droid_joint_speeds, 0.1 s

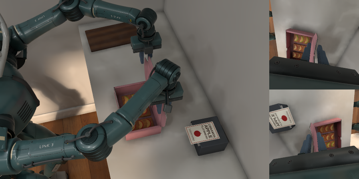R joints 103 13 -91 49 -82 100 -54, 597 -118 1052, 0 0 -100, -100 -2 0, 18. L joints 108 16 -102 54 -72 94 -52, 592 131 1051, 1 0 -100, 100 2 1, 20. Torso joints 366. Base. Camera 388 -658 1932, 12 59 -80, 98 -21 -1

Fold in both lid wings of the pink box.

[-0.02, 0.04, 0.00, 0.07, -0.01, -0.03, 0.03, 0.98, -0.01, 0.01, -0.01, 0.03, -0.01, -0.01, 0.05, 1.00, -0.001, 0.000, 0.000, 0.00]
